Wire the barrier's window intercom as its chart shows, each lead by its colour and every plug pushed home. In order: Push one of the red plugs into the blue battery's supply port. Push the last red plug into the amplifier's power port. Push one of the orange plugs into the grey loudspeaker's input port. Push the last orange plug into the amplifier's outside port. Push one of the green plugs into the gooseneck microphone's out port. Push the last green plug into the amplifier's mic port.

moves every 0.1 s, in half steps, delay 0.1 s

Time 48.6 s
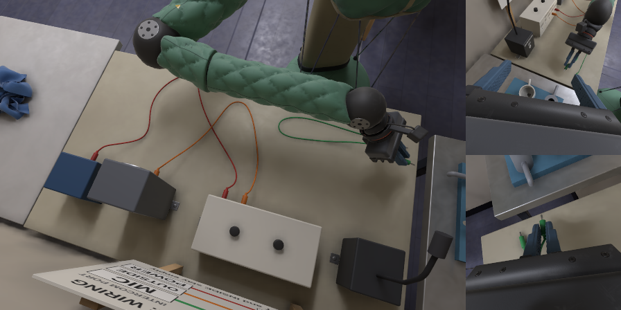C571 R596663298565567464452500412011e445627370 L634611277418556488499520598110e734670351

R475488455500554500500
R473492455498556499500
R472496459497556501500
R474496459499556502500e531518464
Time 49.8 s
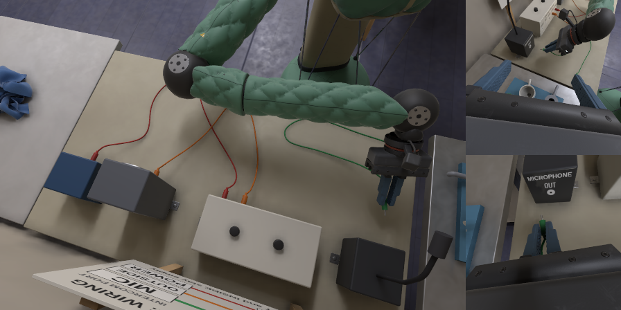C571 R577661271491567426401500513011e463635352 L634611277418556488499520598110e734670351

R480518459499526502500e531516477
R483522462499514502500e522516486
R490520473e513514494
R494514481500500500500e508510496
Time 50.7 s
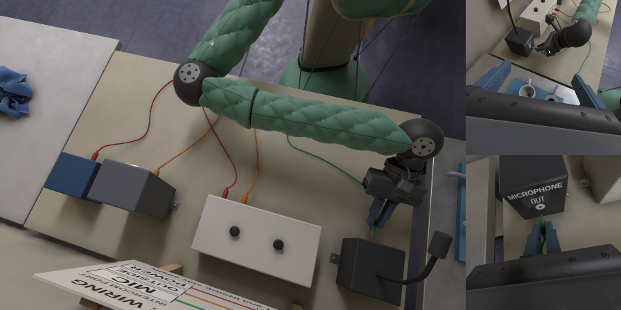C571 R572667260478567429404500529011e468638348 L634611277418556488499520598110e734670351

R499498496
R499496491
R500496489
R498496489
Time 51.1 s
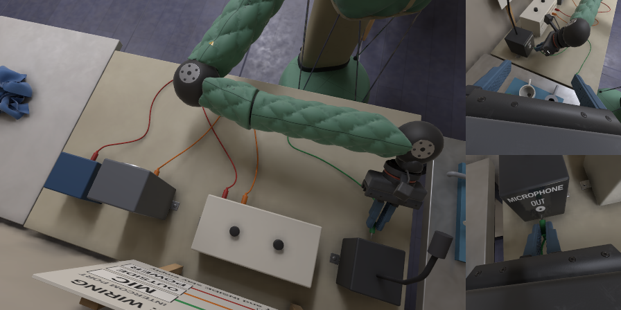C571 R572667258478567429404500529011e469638347 L634611277418556488499520598110e734670351

R497496490
R498496493
R498496493
R498496493
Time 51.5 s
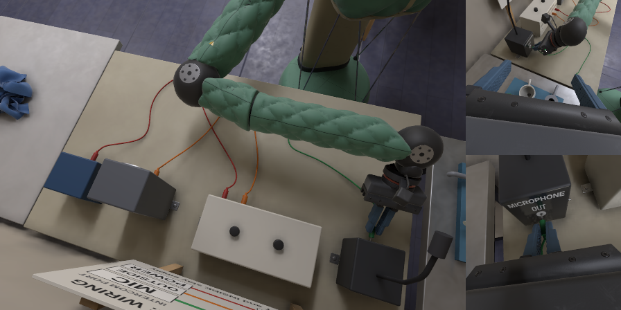C571 R571667256478567429404500529011e469638347 L634611277418556488499520598110e734670351

R499496491
R499498491
R498498489497500501500
R496498486
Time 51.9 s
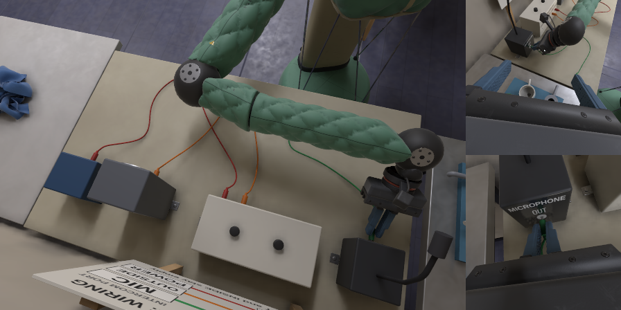C571 R571667255478567429404499529011e469637347 L634611277418556488499520598110e734670351

R496498488
R496498486
R495498483
R494498485
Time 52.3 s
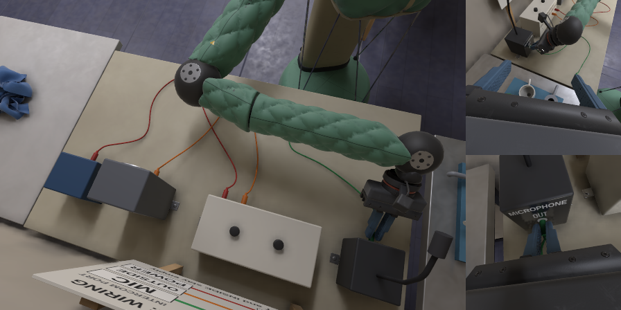C571 R570667253478567429404499529011e469637347 L634611277418556488499520598110e734670351

R496498488
R496498488498500499500
hold
hold
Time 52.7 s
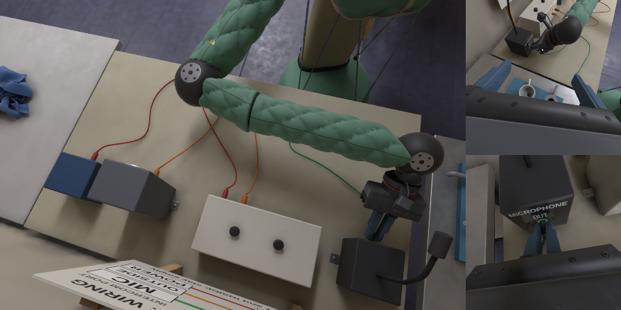C571 R570667253478567429404499529011e469637347 L634611277418556488499520598110e734670351

R497498497
R501498504
R500498506
hold
hold
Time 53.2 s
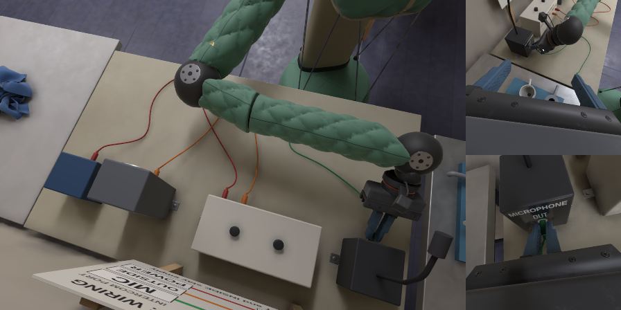C571 R570667253478566428404500529011e469638347 L634611277418556488499520598110e734670351

hold
hold
hold
R501498504502502501518
hold
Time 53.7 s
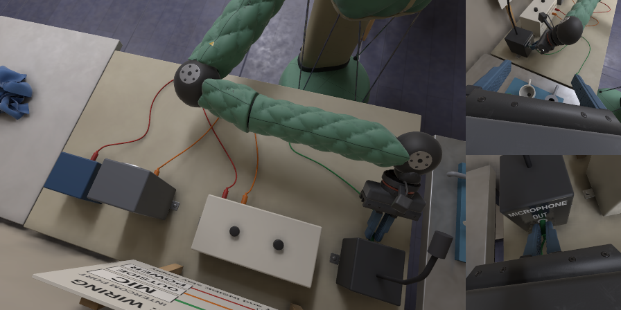C571 R570667253478566428404500529011e469638347 L634611277418556488499520598110e734670351

hold
R501496503500500500500
hold
R502496501
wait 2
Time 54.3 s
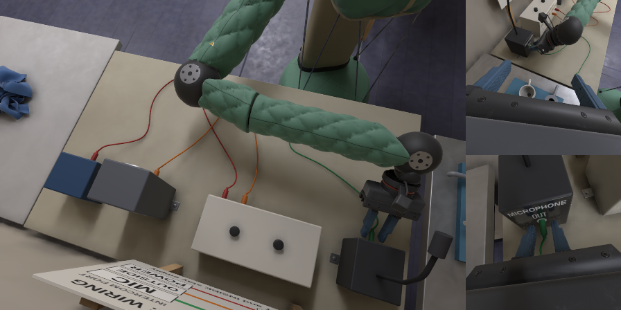C571 R570667253478566429404499529029e469638347 L634611277418556488499520598110e734670351

hold
R506474519
R512452540500496500500
R518442563500482500500
R523450580500466500500e460478529
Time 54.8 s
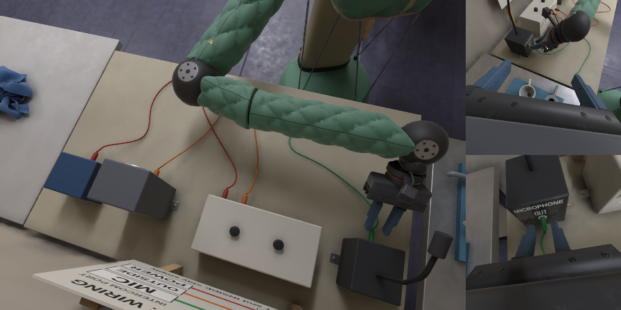C571 R572661259480566428404500526029e468636347 L634611277418556488499520598110e734670351

R521468579500454500500
R519484574502444501500
R518498570502442501500
R517502567500442500500
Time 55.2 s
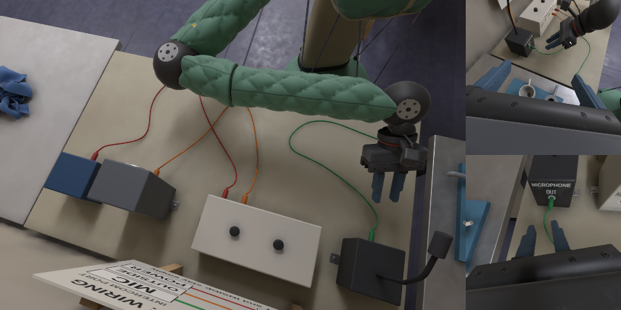C571 R576655277510567426401499486029e454631360 L634611277418556488499520598110e734670351

R517502567500442500500e447484560
R517502567502442501500
R516504569503442499500
R516504571503442499500
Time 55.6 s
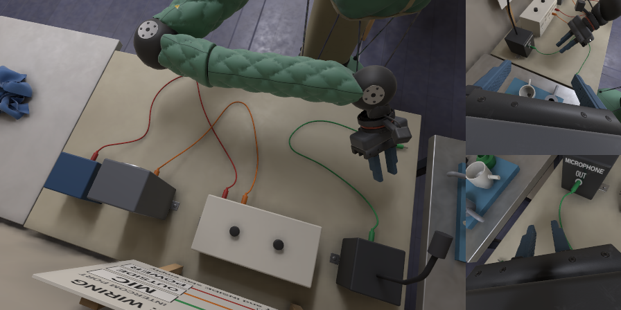C571 R579656289535567435413498451029e445628370 L634611277418556488499520598110e734670351

R514504570500442500500
R514504570500442500500
R513504572503442499500
R516506571503442499500e483486524
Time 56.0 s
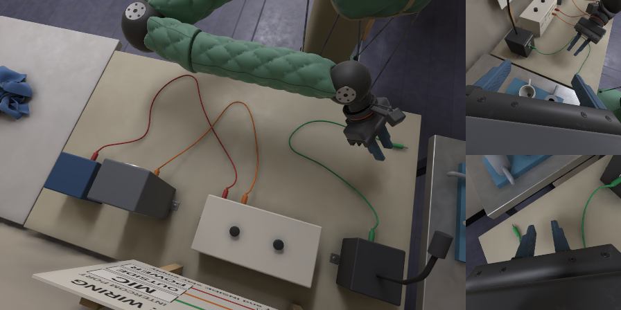C571 R583658306561568459445499417029e436625383 L634611277418556488499520598110e734670351

R519514562501448498500
R525524551500456500500
R529534531502470501500
R531536513502486501500
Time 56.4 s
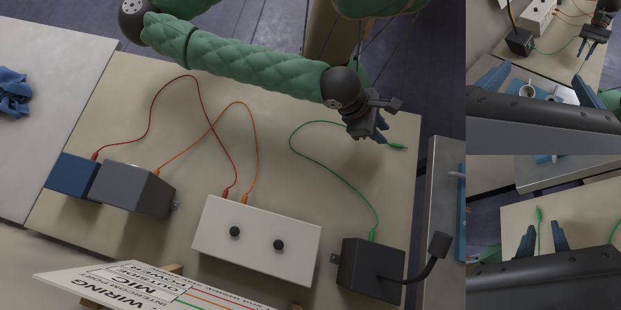C571 R587663316571568480473500404029e436625384 L634611277418556488499520598110e734670352

R527532503500494500500
R519522500
R511510500
R504502501
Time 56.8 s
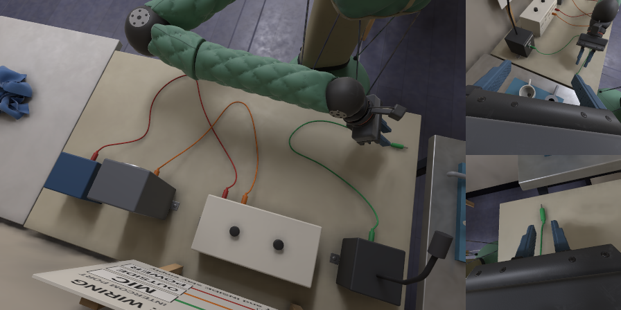C571 R591668316571568482476500403029e438628380 L634611277418556488499520598110e734670351

R501498503
hold
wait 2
R518508498500502500500
R535518495
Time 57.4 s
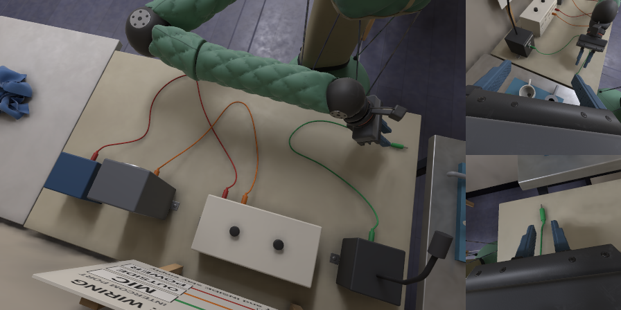C571 R592669316571568482475500403029e440629379 L634611277418556488499520598110e734670352

R542524494500502500500
R540522495500502500500e531518460
R530518498
R520514498
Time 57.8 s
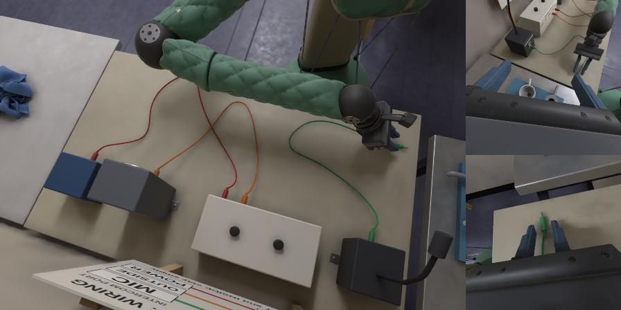C571 R600675314571568481474500403029e445633372 L634611277418556488499520598110e734670351

R511508498
R509504499
R506502502
hold
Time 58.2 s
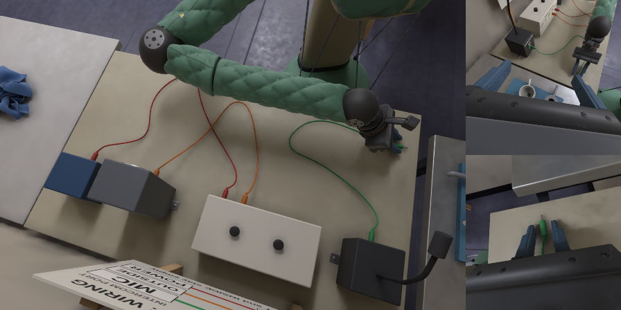C571 R602677314571568481474500403029e446634370 L634611277418556488499520598110e734670351

hold
R502496501500500500471
hold
hold
hold
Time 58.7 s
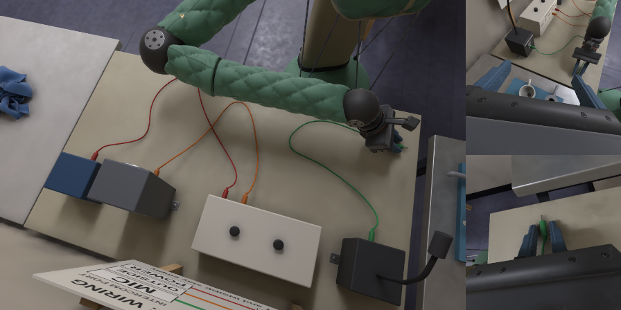C571 R602677314571568481474500403011e446634370 L634611277418556488499520598110e734670351

hold
hold
R494472500500506500500
R483444494500514500500
R458430481500528500500
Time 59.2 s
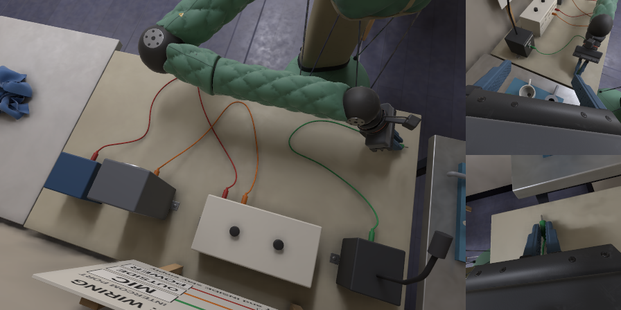C571 R601673313571568479471500404011e446633371 L634611277418556488499520598110e734670351

R438436472500540500500e471466534
R421452464500548500500
R416472462499552502500
R413488463499554502500
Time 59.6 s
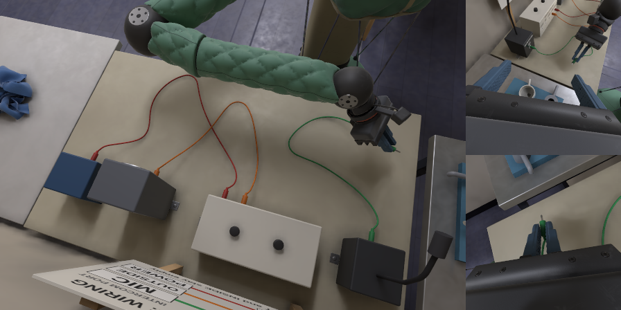C571 R584661306559568456440501420011e437626382 L634611277418556488499520598110e734670351

R411494463500556500500
R411496463500556500500
R413494465499556502500e486498523
R413496465499554502500e493496514
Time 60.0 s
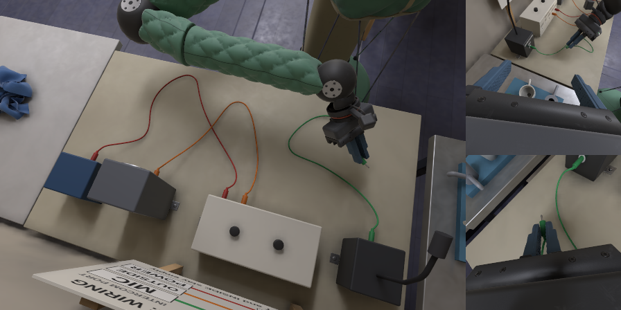C571 R567661298540568439416501446011e434626389 L634611277418556488499520598110e734670351

R409496464499556502500e492500512
R408498466499556502500e496504505
R409496468499556502500e498504499
R409496468499556502500e503504492
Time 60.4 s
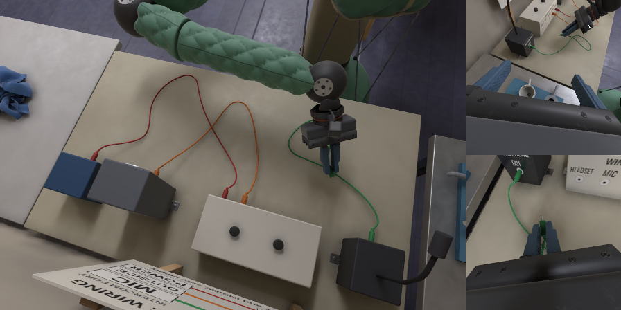C571 R547661291512568427401501484011e431625393 L634611277418556488499520598110e734670351

R412498467499554502500
R419504465499548502500
R432512464499538502500
R452520462502526501500
